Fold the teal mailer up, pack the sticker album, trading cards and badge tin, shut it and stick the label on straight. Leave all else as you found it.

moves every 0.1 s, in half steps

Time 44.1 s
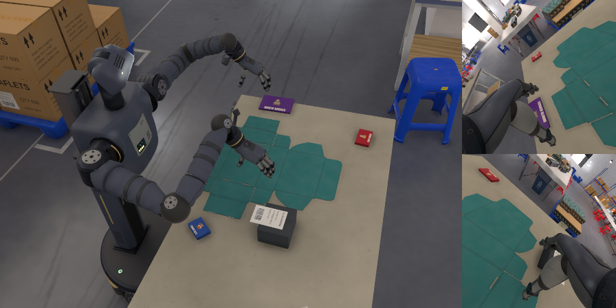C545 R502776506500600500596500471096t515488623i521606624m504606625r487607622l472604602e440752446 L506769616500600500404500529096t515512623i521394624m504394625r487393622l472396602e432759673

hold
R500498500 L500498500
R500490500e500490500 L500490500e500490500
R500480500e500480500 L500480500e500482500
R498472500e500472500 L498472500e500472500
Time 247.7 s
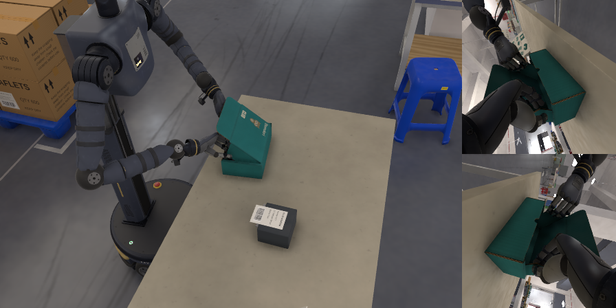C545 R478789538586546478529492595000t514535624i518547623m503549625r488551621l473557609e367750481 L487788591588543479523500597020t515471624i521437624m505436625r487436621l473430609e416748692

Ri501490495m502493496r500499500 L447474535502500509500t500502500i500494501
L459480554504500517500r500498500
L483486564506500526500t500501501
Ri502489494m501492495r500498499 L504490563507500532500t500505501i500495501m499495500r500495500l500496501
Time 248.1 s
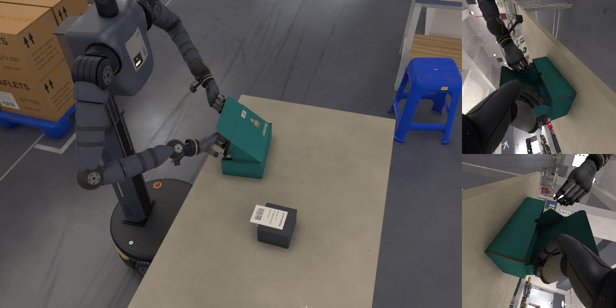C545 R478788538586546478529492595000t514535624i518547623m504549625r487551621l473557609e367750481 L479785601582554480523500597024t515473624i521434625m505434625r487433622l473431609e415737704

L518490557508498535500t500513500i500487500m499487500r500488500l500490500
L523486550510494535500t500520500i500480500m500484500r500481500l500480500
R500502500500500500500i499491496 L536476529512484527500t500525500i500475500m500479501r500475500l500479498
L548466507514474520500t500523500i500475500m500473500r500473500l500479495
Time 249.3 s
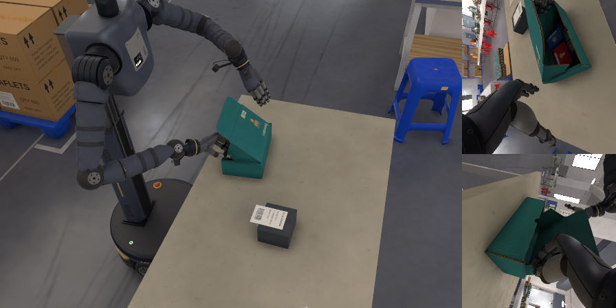C545 R478788538586546477529492595000t514534624i520546623m505548625r487551621l473557609e367750481 L511771608538586535473475593096t515513623i521396625m504393625r487394621l472396602e452732687

L564492472510470519500
L559494466510468519500
Ri498492496 L549496456508468520500
L539496447506470520500
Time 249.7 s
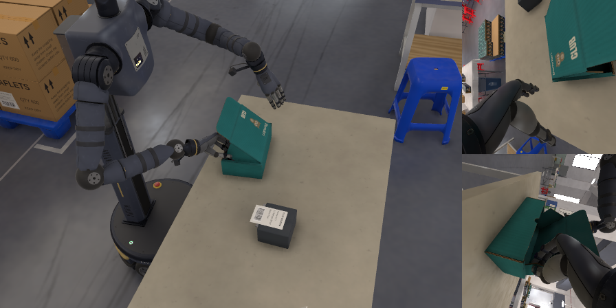C545 R478789538586546477529492595000t514534624i521547623m505548625r487551621l473557609e367750481 L522770600515587547457463582096t515513623i521396625m504393625r487394621l472396602e465733667

L526496440506470520500
Ri499490495 L515498436506468520500
L505500435504468519500
L498502436504470519500
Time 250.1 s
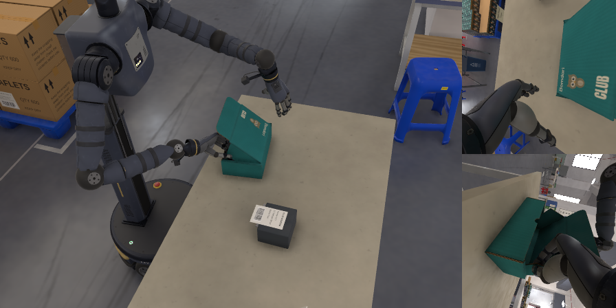C545 R478789538586546477529492595000t514535624i518547623m505548625r487551621l473557609e367750481 L523770586490586551445453569096t515513623i521396625m504393625r487394621l472396602e472730646

Rt504518493i502489494 L494504437501470521500
L492506439501470521500
L489512442499468520500
Rt503518494i500491496m500494497 L484518445497468520500
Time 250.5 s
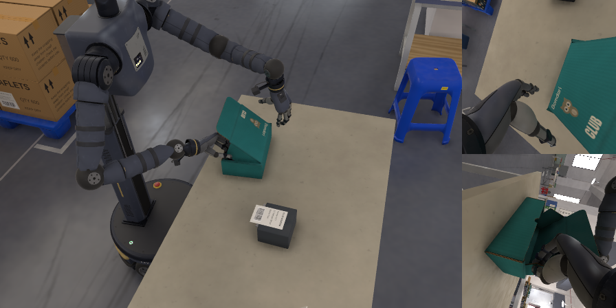C545 R478788538586546477529492595000t514534624i520546623m505548625r487551621l473557609e367750481 L520772573464582546439443555096t515513623i521396625m504393625r487394621l472396602e473726628

L479524450497470522500
L476532453497472520500e495484452
L465546455499478514500e497490470
L458554460496484507500e494504490
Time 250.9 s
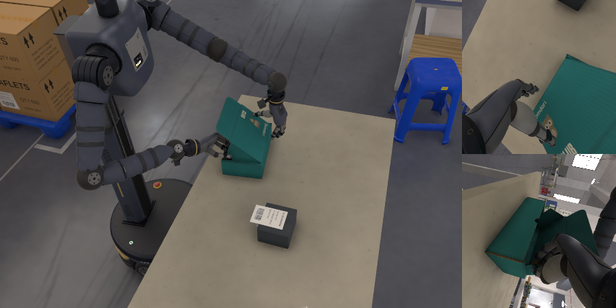C545 R478789538586546478529492595000t514534624i521546623m504549625r487551621l473557609e367750481 L514778564447576537438435545096t515513623i521396625m504393625r487394621l472396602e472723617

L462548477491492494500e493528531
L471534493486496482500e492544562
L481518504489500485500
L493506503t500499500
